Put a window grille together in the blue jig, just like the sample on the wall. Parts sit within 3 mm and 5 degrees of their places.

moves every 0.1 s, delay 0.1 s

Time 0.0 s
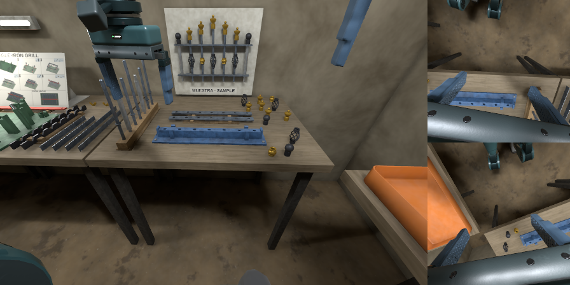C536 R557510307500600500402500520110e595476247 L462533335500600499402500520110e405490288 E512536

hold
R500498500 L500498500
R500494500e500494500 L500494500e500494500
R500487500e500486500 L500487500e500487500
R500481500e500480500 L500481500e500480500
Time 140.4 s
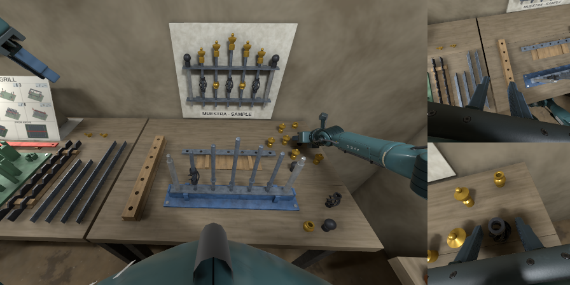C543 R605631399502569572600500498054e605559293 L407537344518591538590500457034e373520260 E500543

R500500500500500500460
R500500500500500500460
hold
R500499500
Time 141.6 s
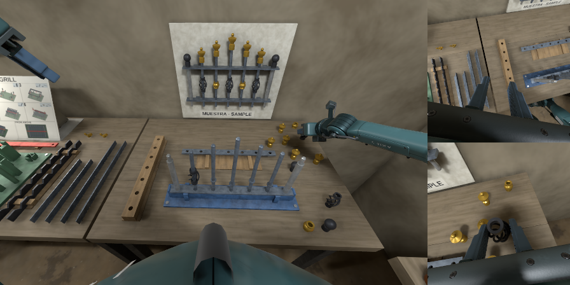C543 R596609386500569572600500499037e621547280 L407537344518591538590500457034e373520260 E500543

R474467462499498500500e517486476
R473467462499498500500e514484479
R471468463
R469469464499498500500
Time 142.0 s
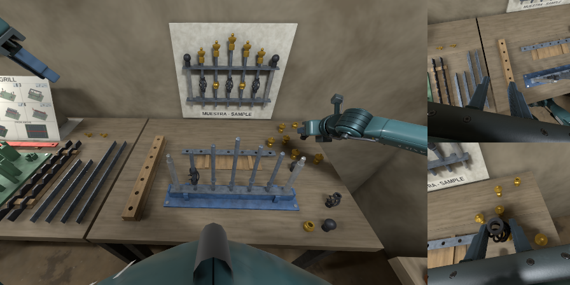C543 R584594370499569572600500501037e627541271 L406537344518591538590500457034e373520260 E500543

R467469466
R464470467500498501500
R461473469500498501500
R459474471499498500500
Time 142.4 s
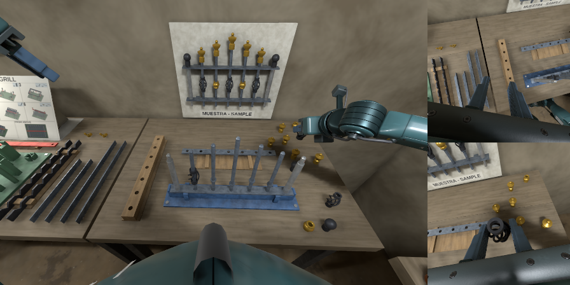C543 R570582355497569573600501504037e629538268 L407537344518591538590500457034e373519260 E500543

R456474473499498500500
R455475473499498500500e486490524
R456476473e484487527
R455476473500498500500e478485531
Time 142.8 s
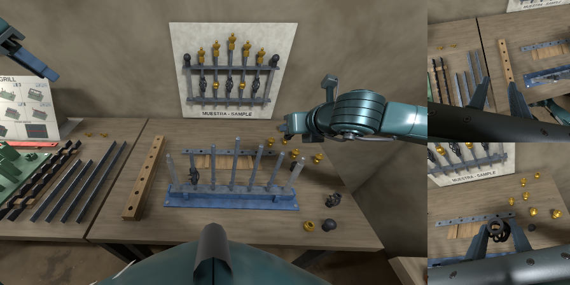C543 R552571344495569572600500506037e624535277 L407537344518591538590500457034e373520260 E500543

R455476473500498500500e474483533
R456475473500498500500
R457475474500498500500
R456476474
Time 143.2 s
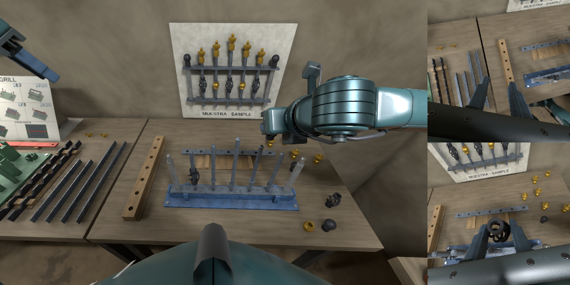C543 R533561332493569572600501509037e611527291 L407537344518591538590500457034e373520260 E500543

R460478476500499499500
R466481480500499499500e463476521
R476486486500499500500
R485492491
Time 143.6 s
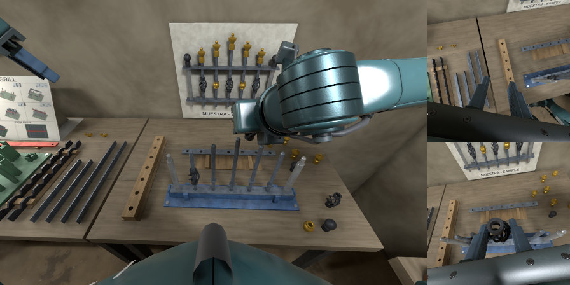C543 R519553324493569572599500510037e596518300 L407537344518591538590500457034e373520260 E500543

R493496495
hold
hold
R500500500
B499500500
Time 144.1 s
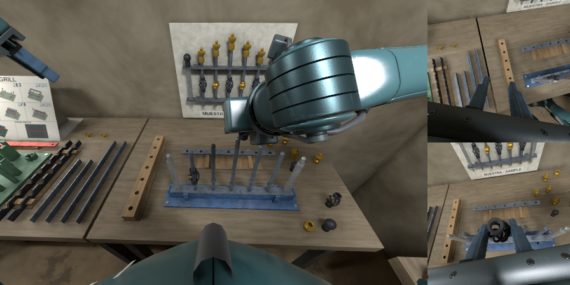C543 R517552322493569572599500510037e594517301 L407537344518591538590500457034e373520260 E500543

B491500500
B478501500
B469501500
B473501500
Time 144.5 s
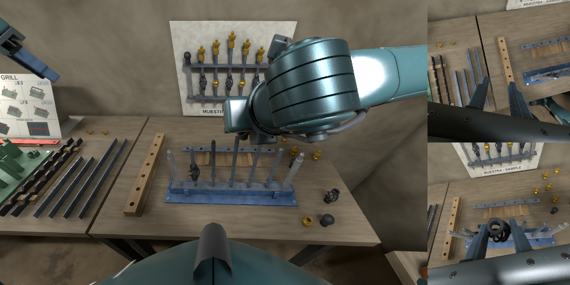C543 R517552322492569572599500510037e594517301 L407537344518591538590500457034e373520260 E500543

hold
hold
hold
hold
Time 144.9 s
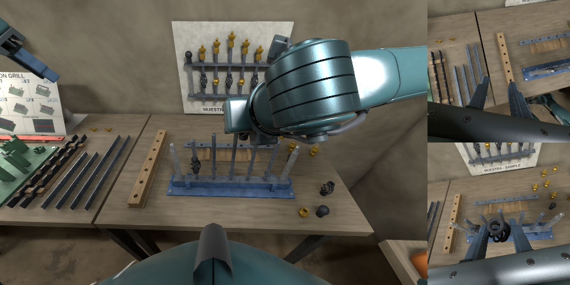C543 R517552322493569572599500510037e594517300 L407537344518591538590500457034e373520259 E500543

hold
hold
hold
R500501507
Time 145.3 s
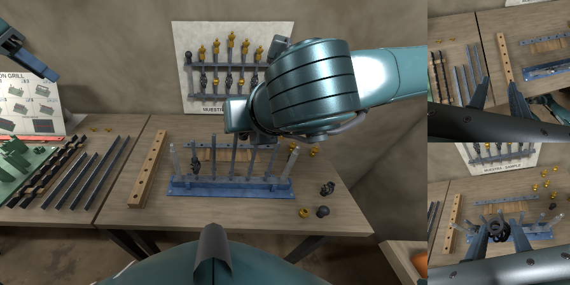C543 R517552322492569572599500510037e594517301 L407537344518591538590500457034e373520260 E500543

R499501514
R499502523
R499503529
R499505529
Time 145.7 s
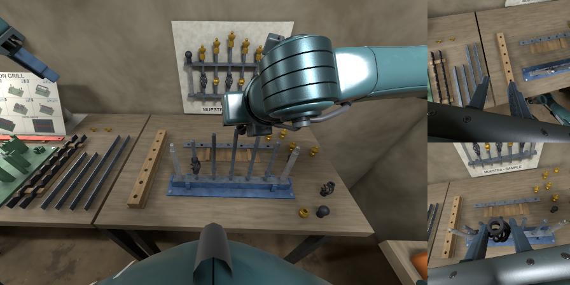C543 R517553331493569572599500510037e595519301 L407537344518591538590500457034e373520260 E500543

R499506525
R499507518
R499507511
R499505505
